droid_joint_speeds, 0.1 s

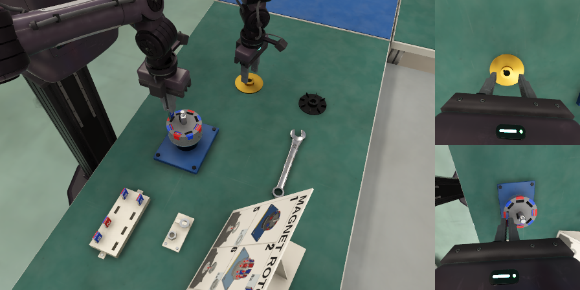R joints 117 7 -105 110 -70 22 -92, 360 42 152, 0 0 -100, 97 26 0, 4. L joints 116 72 -130 115 -73 0 132, 398 352 45, 0 0 -100, 4 -100 0, 48. Torso joints 731. Base. Camera 812 -339 812, -35 45 -82, 79 61 -1

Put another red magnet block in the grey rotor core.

[0.00, -0.02, 0.00, -0.02, 0.00, 0.00, 0.00, 1.00, 0.00, 0.01, 0.00, 0.00, 0.00, 0.00, -0.01, 0.56, 0.000, 0.000, 0.000, 0.00]
